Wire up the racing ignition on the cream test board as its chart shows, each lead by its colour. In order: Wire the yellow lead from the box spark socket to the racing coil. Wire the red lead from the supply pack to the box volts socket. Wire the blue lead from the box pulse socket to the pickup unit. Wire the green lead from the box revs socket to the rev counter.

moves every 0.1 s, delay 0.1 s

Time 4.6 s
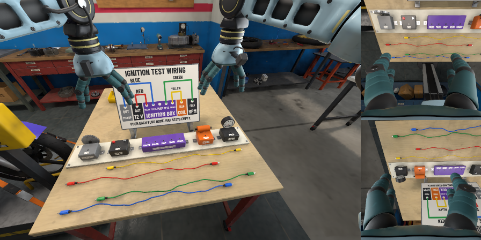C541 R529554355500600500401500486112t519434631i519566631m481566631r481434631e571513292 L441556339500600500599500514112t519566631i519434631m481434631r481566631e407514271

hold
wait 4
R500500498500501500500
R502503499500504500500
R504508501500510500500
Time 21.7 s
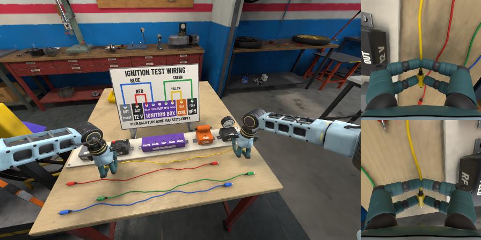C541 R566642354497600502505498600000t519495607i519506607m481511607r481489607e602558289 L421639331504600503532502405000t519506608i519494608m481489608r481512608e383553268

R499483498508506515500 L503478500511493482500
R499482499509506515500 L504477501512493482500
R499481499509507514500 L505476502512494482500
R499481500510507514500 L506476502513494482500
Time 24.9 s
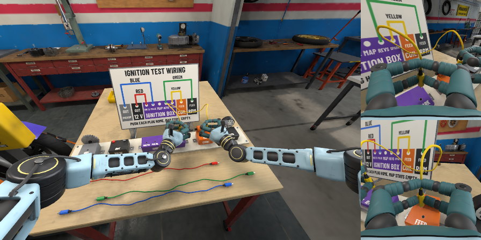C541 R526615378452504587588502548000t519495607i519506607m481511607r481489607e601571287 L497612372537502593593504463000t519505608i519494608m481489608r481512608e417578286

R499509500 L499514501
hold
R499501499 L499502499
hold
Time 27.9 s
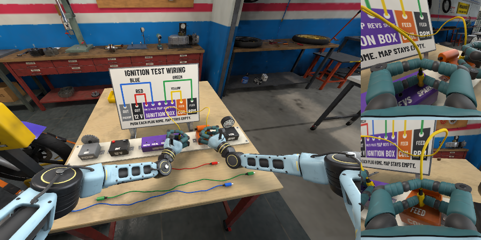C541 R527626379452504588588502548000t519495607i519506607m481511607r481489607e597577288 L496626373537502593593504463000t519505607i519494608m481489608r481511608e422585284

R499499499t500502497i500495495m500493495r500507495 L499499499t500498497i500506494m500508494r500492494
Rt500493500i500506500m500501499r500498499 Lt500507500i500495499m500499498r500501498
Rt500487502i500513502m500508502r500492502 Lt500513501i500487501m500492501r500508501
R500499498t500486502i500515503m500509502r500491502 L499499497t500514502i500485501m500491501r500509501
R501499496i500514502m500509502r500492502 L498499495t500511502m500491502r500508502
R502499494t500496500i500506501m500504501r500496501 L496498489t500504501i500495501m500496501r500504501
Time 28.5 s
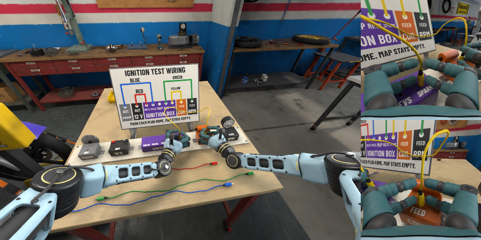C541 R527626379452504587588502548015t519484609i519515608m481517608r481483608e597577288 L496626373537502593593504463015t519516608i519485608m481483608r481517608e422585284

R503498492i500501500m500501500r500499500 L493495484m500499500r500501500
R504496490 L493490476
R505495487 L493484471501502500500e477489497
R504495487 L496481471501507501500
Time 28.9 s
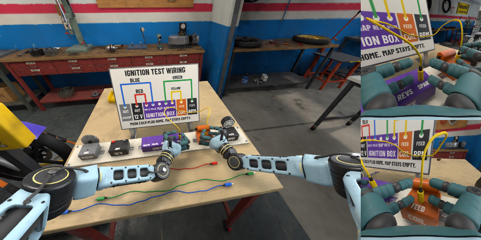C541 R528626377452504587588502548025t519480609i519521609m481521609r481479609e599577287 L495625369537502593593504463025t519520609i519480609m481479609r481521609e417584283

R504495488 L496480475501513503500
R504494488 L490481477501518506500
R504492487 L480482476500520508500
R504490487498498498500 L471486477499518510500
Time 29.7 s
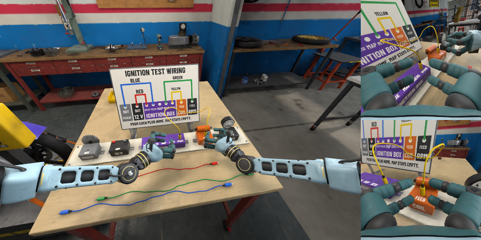C541 R532621368449510585586499551025t519480609i519520609m481521609r481480609e607571280 L482615351563512576574518436024t519520609i519480609m481480609r481520609e392568275

R502486482492487487500 L447503482494510521500
R501489480493486487500 L446504482494508521500
R501493479493485487500 L447503482494506522500
R500497478492484488500 L448504482493505522500
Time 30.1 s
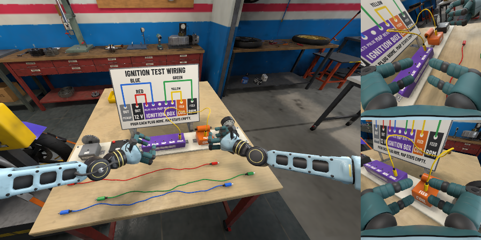C541 R532617362440527575576492564025t519480609i519520609m481520609r481480609e613564274 L464616345567532567560530426024t519520609i519480609m481480609r481520609e379559263

R499500479491483488500 L448503482493505522500
R499503480491483487500 L449503482492504521500e485487467
R499505480492483486500 L449503482491503521500e487497468
R499506481492484485500e500500500 L450504483491502520500e488503469
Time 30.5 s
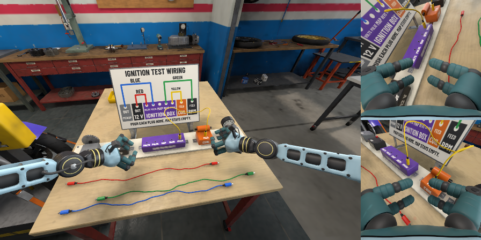C541 R532618354432544559561488579025t519480609i519520609m481520609r481480609e615562269 L445618339560553560546538420024t519520609i519480609m481480609r481520609e373552251

R499507483492484485500e498500504 L450504484491502520500e492504474
R499509485492485484500 L452504485491502518500e494503478
R499510487492485484500 L455503485491501516500e495503481
R499511488492486483500 L457503486491499514500e497503485
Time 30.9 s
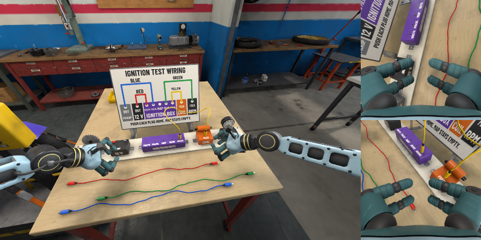C541 R532620349431559543544487589025t519480609i519520609m481520609r481480609e615561270 L430620334548570553536539415024t519520609i519480609m481480609r481520609e369553241

R499511489492487482500 L459503486491498512500
R499511490493487482500 L460503487491498511500
R498511492494488482500 L462503487491499510500
R499511494494488481500 L464503488490499510500
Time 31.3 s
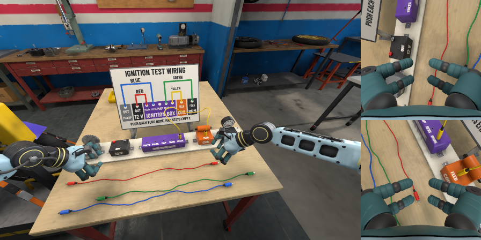C541 R531625344441578523523489597025t519480609i519520609m481520609r481480609e612561275 L413621328534583545530535411024t519520609i519480609m481480609r481520609e368554235

R498511495495489480500 L466503488489499510500
R499511496495489480500 L468504489488500510500
R498511496496490480500 L469505490488500510500
R499511497496490479500 L471507491486501511500
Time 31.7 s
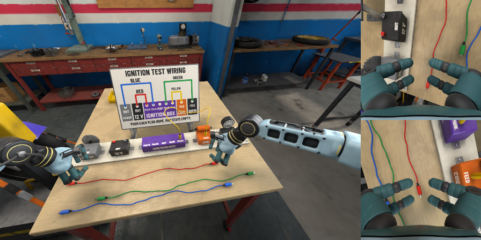C541 R531630342459590510507492599025t519480609i519520609m481520609r481480609e607561284 L401622324524591534527527408024t519520609i519480609m481480609r481520609e368554233

R499510497497491479500 L474509492485502512500
R498510498498491479500 L477511492483504513500
R498510498499492480500 L480513493483505513500
R499508499499493483500 L484514494485505512500
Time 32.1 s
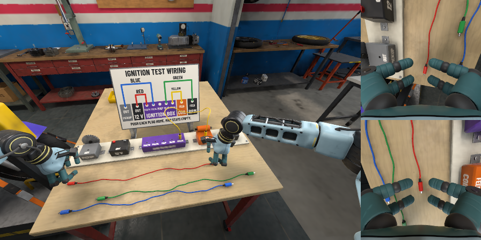C541 R531634341482598502494497600025t519480609i519520609m481520609r481480609e599560292 L391626321512598517521514403024t519520609i519480609m481480609r481520609e369552239

R499507499500494487500 L487516496488504510500e509494528
R500509498500496492500 L490522496492503507500e507499521
R500512499 L492527496e504507513
R501512498500500499500 L495527497499500501500e502512507
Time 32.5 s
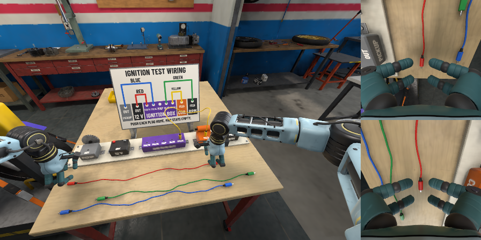C541 R531637340498600500486500599025t519480609i519520609m481520609r481480609e592560297 L386631319502600502515502401024t519520609i519480609m481480609r481520609e372551247

R501510499 L497523498e502510507
L500514499e501507504
L501507499
hold
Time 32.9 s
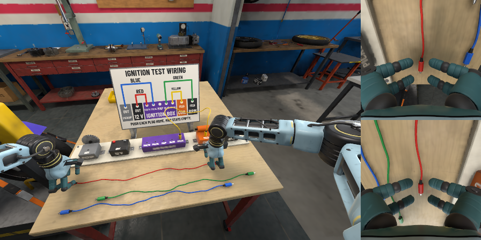C541 R531641340500600500486500599025t519480609i519520609m481520609r481480609e591561298 L384641318500600500515500401024t519520609i519480609m481480609r481520609e372554249

R500500499
L500499499
hold
hold
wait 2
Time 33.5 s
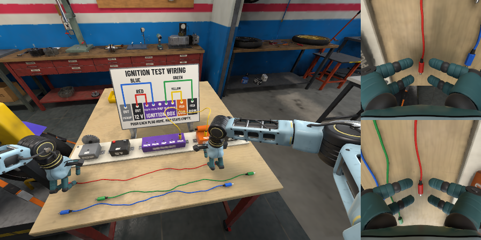C541 R531641340500600500486500599025t519480609i519520609m481520609r481480609e591562298 L384642319500600500515500401024t519520609i519480609m481480609r481520609e372555249

R502500499
hold
R502500499
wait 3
R501505499 L502504498500502500500
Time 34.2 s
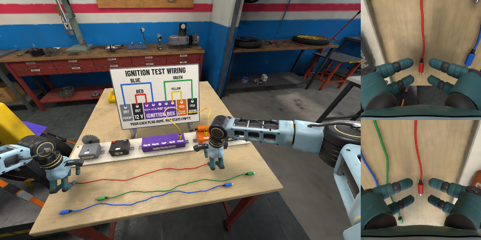C541 R531641340500600500486500599025t519480609i519520609m481520609r481480609e591562298 L384642318500600500515500401024t519520609i519480609m481480609r481520609e372555249

R502511499 L503510498500503500500
R502516499 L503515498500504501500
R501517500 L502517499500504501500
R501516500 L501516499500504500500
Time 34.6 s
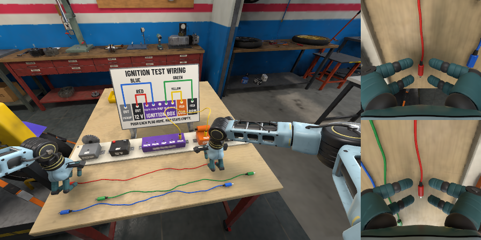C541 R532645340500600500486500599025t519480609i519520609m481520609r481480609e590563298 L385645318500600500512500401024t519520609i519480609m481480609r481520609e372556250

R501514499500501500500 L501514499500502500500
R501511499 L501510499
R500508498 L501507499
L500504499
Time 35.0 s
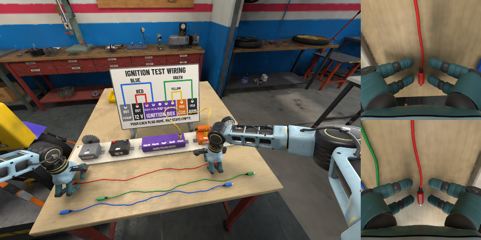C541 R532650340500600500486500599025t519480609i519520609m481520609r481480609e589566298 L385650318500600500509500400024t519520609i519480609m481480609r481520609e373558252

hold
Rt500500501
Rm500500501
R501503499i500500501
Rt500504501i500496501m500496501r500504501 Lt500495501i500505501m500505501r500495501
Lt500495500
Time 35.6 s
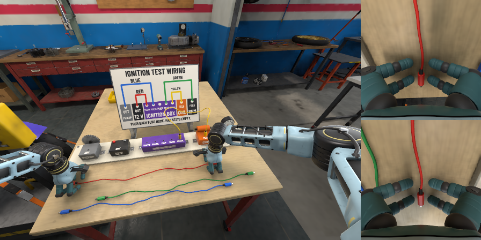C541 R532650341500600500486500599024t519480609i519520608m481520609r481480608e589566299 L385651319500600500509500400024t519520609i519480609m481480609r481520609e373558253

Rt500505500i500495500m500495500r500504500
Rt500505500i500495500m500495500r500505500 Lt500495500i500505500m500505500r500495500
Rt500505500i500496500m500495500 Lt500495500i500505500m500505500r500495500
R500503499t500504501i500496501m500496501r500504501
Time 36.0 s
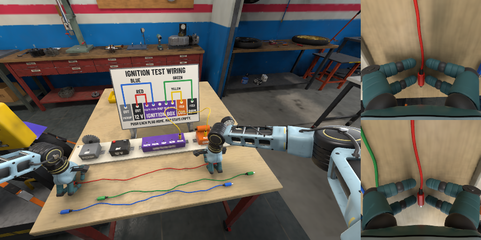C541 R532651341500600500486500599013t519486608i519515608m481515608r481485608e589566299 L385651319500600500509500400013t519514609i519485609m481485609r481515609e373558253

Rt500504501i500496501m500498501r500502501 Lt500496501i500504501m500499501r500501501
Rt500504501i500496501m500501501r500499501 Lt500496501i500504501
Rt500504501i500496501 Lt500496500i500504500
Rt500505501i500496501 Lt500495500i500505500
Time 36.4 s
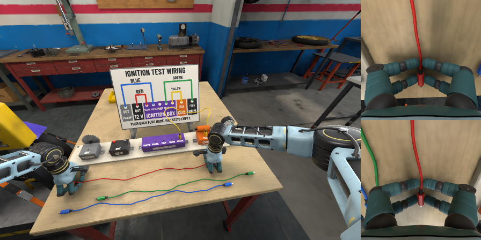C541 R532650341500600500487500599003t519491609i519510609m481513609r481487609e588566299 L384651319500600500509500400002t519509609i519490609m481487609r481513609e373558253

Ri500496501 Lt500495500
Rt500503500i500497500 Lt500499500i500503500
Rt500503497i500494496m500494497r500506497 Lt500497498i500505497m500506497r500494497
Rt500506494i500489492m500489493r500511493 Lt500494495i500511492m500511493r500488493
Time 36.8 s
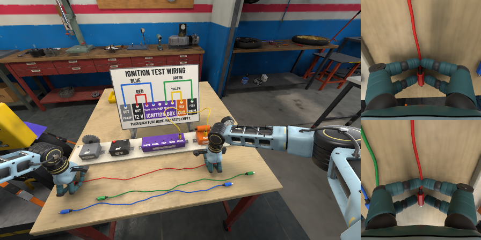C541 R532650341500600500486500599000t519494610i519509609m481514609r481486609e589566299 L384650319500600500509500400000t519507610i519492609m481486609r481514609e373558253

Rt500509492i500486488m500485489r500515489 Lt500491492i500514488m500515489r500485489
Ri500487490m500487491r500513491 Li500513489m500513490r500487490
Rt500507494 Lt500492494
Rt500507495 Li500511491
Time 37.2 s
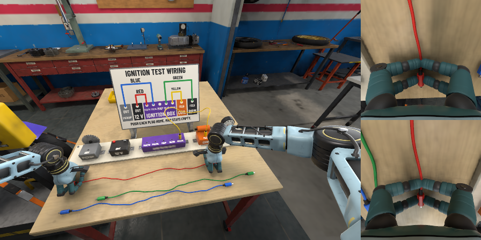C541 R532651341500600500487500599000t519496607i519507607m481511607r481489607e589566299 L385651319500600500509500400000t519506607i519494607m481489607r481511608e373558253

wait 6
R501500499 L501500499
R501493499 L501494499
R501484499 L501486499
R499472499500500501500e505486499 L501477499501499499500
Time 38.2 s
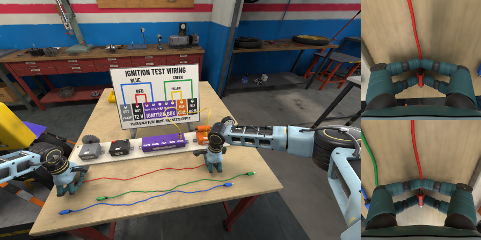C541 R532650341500600500486500599000t519496607i519507608m481511608r481489608e589566299 L385651318500600500509500400000t519505607i519494607m481489607r481511608e374558252

R498466499500500503500 L501472499502499499500
R498468500501502508500 L501473499507496497500
R498474500502503514500 L501478500511492494500
R498477500503504518500 L501481500514489492500
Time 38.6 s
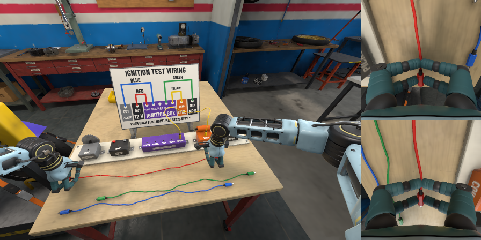C541 R531639341494600501488498599000t519496607i519507608m481511608r481489608e592561297 L385641318502600505512505401000t519505607i519494607m481489607r481511608e372555247

R497477500504504520500 L502481499516488491500
R497476500505505521500 L502480499517487490500
R495476501505505521500 L502479500517487490500
R494476501505505520500 L502479501517487489500
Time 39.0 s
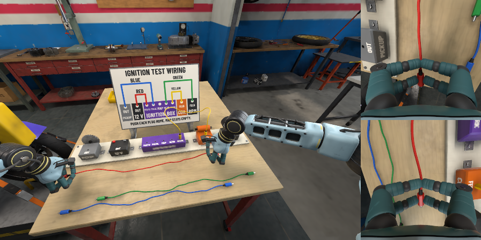C541 R529630341471595507495491599000t519496607i519507608m481511608r481489608e601560290 L386634319511596525528522407000t519505607i519494607m481489607r481511608e368556235

R493476502506504520500 L503478501517488489500
R492475502506504520500 L503478502517488489500
R491474502507504520500 L504478502516487489500
R489474502507504519500 L504477502516487489500
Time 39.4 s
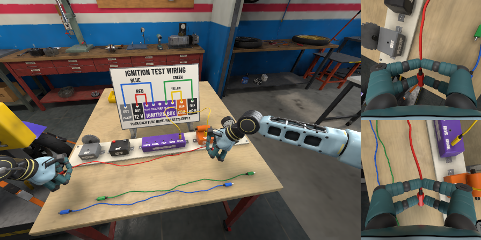C541 R526621342449585516503483599000t519496607i519507608m481511608r481489608e608560282 L386626321517587546546535418000t519505607i519494607m481489607r481511608e367557223

R486475503507505519500 L505476503516488488500
R482476504506505520500 L507476504517489488500
R479477505506505520500 L508476506517490487500
R475478506506504521500 L510476508517490486500
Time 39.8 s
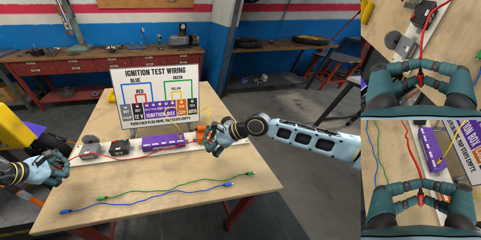C541 R521613344435571525512477597000t519496607i519507608m481511608r481489608e611561278 L388618322520575563561541432000t519505607i519494607m481489607r481511607e368558214

R472480506506505521500e497503504 L512476511517491485500
R467482507504505522500 L515477514516493485500
R464484508503506522500 L518478516516495484500
R461488508502507522500 L519479518515496484500
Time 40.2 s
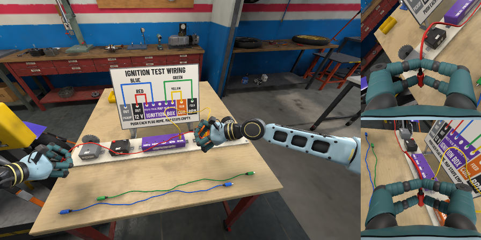C541 R511605347421551533524476594000t519496607i519507608m481511608r481489608e610562279 L392610327523557579575541448000t519505607i519494607m481489607r481511607e369559210

R459490508501509522500 L521481520514497484500
R458492508500509523500 L523484521513498484500
R457492508499510522500 L525486522513499484500
R454491508499510522500 L526487524512500484500
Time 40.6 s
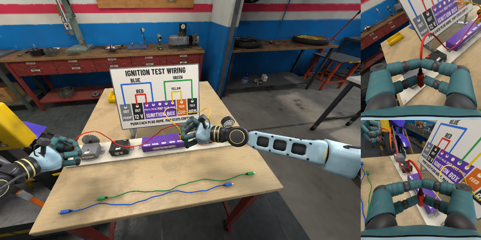C541 R494600351413525543540484590000t519496607i519507608m481511608r481489608e605568285 L400602335530535589585532458000t519505607i519494607m481489607r481511607e368558214

R451490509500511521500 L529487526512499484500
R445489510500513519500 L532488530512498484500
R441490511501516516500 L534491533512496483500e503497555
R439495513500519510500 L534501535510493484500e508499560
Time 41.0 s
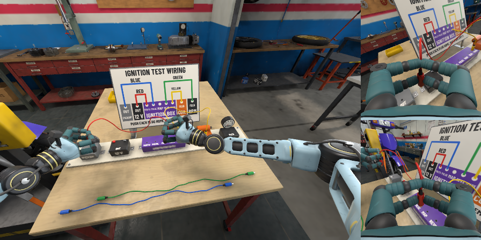C541 R476596356416504555555497584000t519496607i519507608m481511608r481489608e592573294 L411597346534515593591519463000t519505607i519494607m481489607r481511607e367558226

R441502513499521505500 L531510534507490487500
R452510511498520500500 L523518526504488491500
R465518508497517497500 L516522518501488494500
R477529507497512497500 L510528512
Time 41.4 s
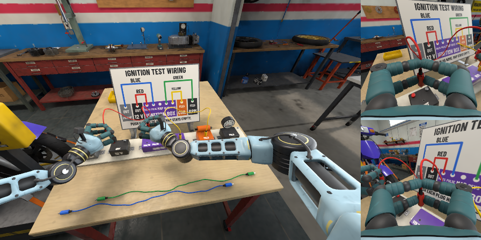C541 R458598361431500573573502569000t519496607i519507608m481511608r481489608e570577304 L420601357525503597597507475000t519505607i519494607m481489607r481511607e371559246

R483539507 L507534510499496499500
R490543507 L504536508
R494541506500500499500e481518493 L502533506
R498533504 L501526504
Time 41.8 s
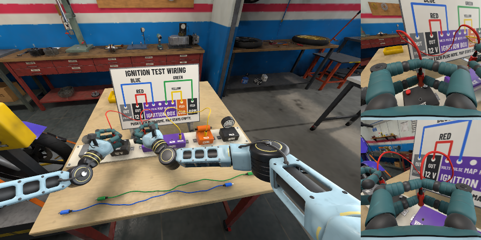C541 R452609365438503578578502562000t519496607i519507608m481511608r481489608e557583304 L422611361520503598598505480000t519505607i519494607m481489607r481511607e376564256

R499525502 L501519502
R500515501 L501511500
R501507500 L500506499
hold
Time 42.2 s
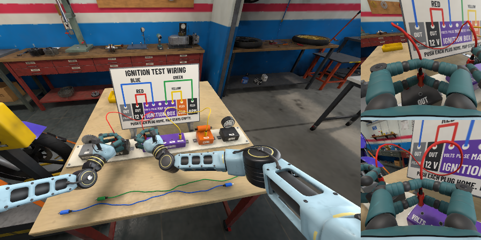C541 R451619366437503578578501563000t519496607i519507608m481511608r481489608e553588302 L422619362520503598598505480000t519505607i519494607m481489607r481511607e379568259

hold
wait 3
L502498499
hold
L502498500
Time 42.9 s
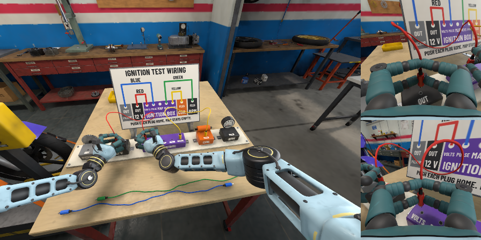C541 R451620366437503578578501563000t519496607i519507608m481511608r481489608e553588301 L422620362520503598598505480000t519505607i519494607m481489607r481511608e379568259

L502499500
hold
hold
hold
hold
hold
hold
hold
hold
hold
hold
Ri500488491
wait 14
R502503499 L500502498e502500503
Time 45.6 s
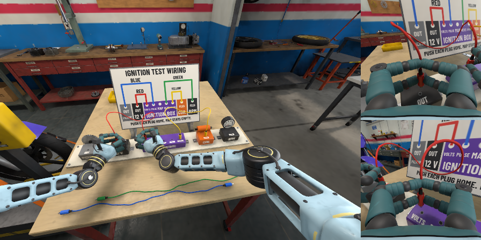C541 R451620366437503578578501563000t519496608i519507608m481511608r481489608e553588301 L422619362520503598598505480000t519505607i519494607m481489607r481511608e379568259

R502506499 L499506497e503501504
R502509499 L499508498
R502509499 L499510498
R502509499 L500510498
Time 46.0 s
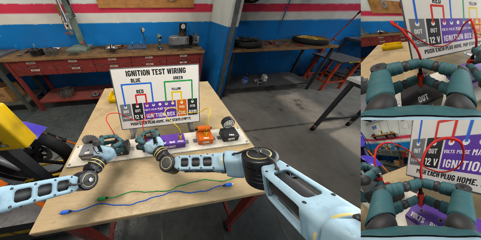C541 R452622366437503578578501563000t519496608i519507608m481511608r481489608e553589301 L422622362520503598598505480000t519505607i519494607m481489607r481511608e379569260

R501509499 L501509498
R501508499 L501508499
R501508499 L501508499
R501509499 L501509499
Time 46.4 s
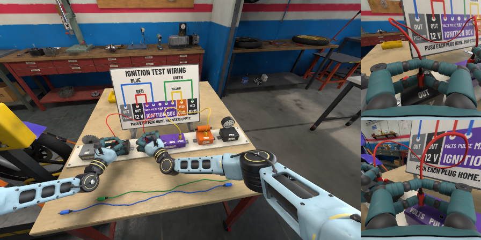C541 R452625366437503578578501563000t519496607i519507608m481511608r481489608e551591300 L421625362520503598598505480000t519505607i519494607m481489608r481511607e380570261

R501510499 L501510499
R501511500 L501511500
R501512500 L501512500
Rm500487490
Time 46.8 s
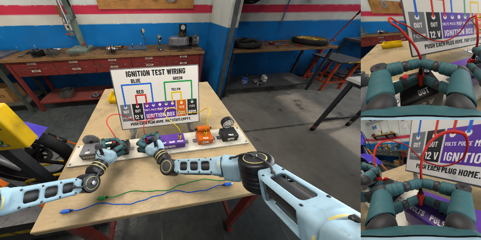C540 R451627367437503578578501563000t519496607i519507608m481511608r481489608e550592301 L421627363520502598598505480000t519505607i519494607m481489608r481511607e381572263

hold
R500503500 L500504499
R500500500 L500500500
R501498500 L501499500
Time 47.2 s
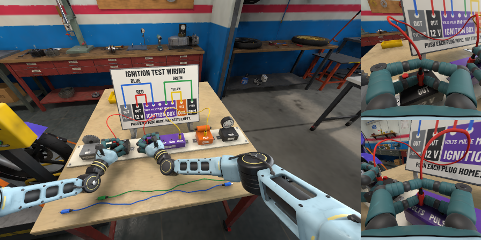C540 R451628368437503578578501563000t519496607i519507608m481511608r481489608e549592301 L421628363520503598598505480000t519505607i519494607m481488608r481511608e381572264

R501497500 L501497499
R501497499
Lr500488491
hold
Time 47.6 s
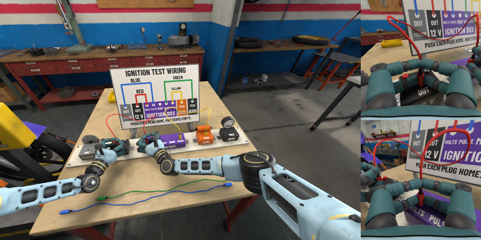C541 R452627366437504578578501563000t519496607i519507608m481511608r481489608e551592299 L421627362520504598598505480000t519505607i519494607m481489608r481511608e381571261

L501498499
hold
Lm500512491
R501499499t500502497i500494494m500492494r500508494 Lt500498497i500506494m500508494r500493494
Rt500492500i500505499m500501498r500499498 L501499499t500507500i500495499m500499499r500502499
Rt500485502i500512501m500508501r500492501 Lt500513501i500487501m500492501r500508501
Rt500486502i500514502m500509501r500491501 Lt500514502i500485502m500491501r500509501
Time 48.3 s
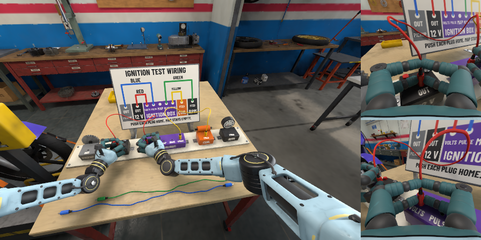C541 R452627366437503578578501563000t519494607i519507607m481512608r481488608e551592299 L421627361520503598598505480000t519507607i519494607m481488608r481512608e381571261

R502500498t500489501i500513502m500509501r500491501 L501500498t500511502m500491502r500508502
R503500496t500496500i500506501m500504501r500496501 L500500496t500504501i500495501m500496501r500504501
R507498492i500502500m500501500r500499500 L500499491
R511495486i500499500e514497503 L499496486m500501500r500499500
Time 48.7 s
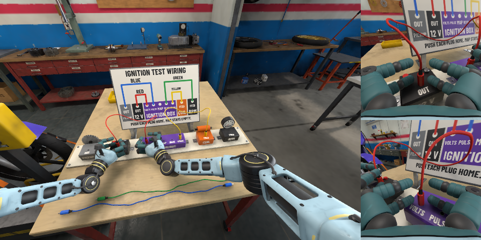C541 R452627366437503578578501563024t519480609i519520609m481520609r481480609e551592299 L421627361520503598598505480024t519521609i519480609m481480609r481520609e381572261

R515490479r500501500e521495503 L499492480
R516484475500498500500e526493503 L499489477
R513482476501493500500e527491503 L499488478
R510483480501488500500e527488503 L500488482499502501500e489496481
